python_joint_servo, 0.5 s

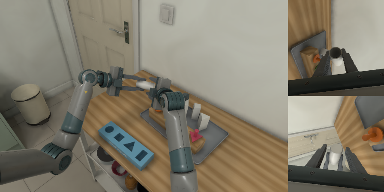R joints 41 10 -24 98 -143 65 103, 795 -16 178, 70 58 -41, -50 -1 -87, 63. L joints 37 -5 -1 96 -141 77 79, 794 28 179, 65 -67 -36, 49 1 87, 38. Torso joints 652. Camera 131 -259 719, 70 29 -65, 39 -92 1
right.servo_j([0.719, 0.179, -0.412, 1.718, -2.495, 1.131, 1.790])
right.gripper.move(0.063)
left.servo_j([0.652, -0.080, -0.012, 1.674, -2.464, 1.340, 1.373])
left.gripper.move(0.038)
torso.move(0.652)

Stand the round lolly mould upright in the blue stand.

right.servo_j([0.725, 0.280, -0.402, 1.758, -2.408, 1.162, 1.699])
left.servo_j([0.644, -0.042, -0.030, 1.706, -2.436, 1.364, 1.321])
left.gripper.move(0.029)
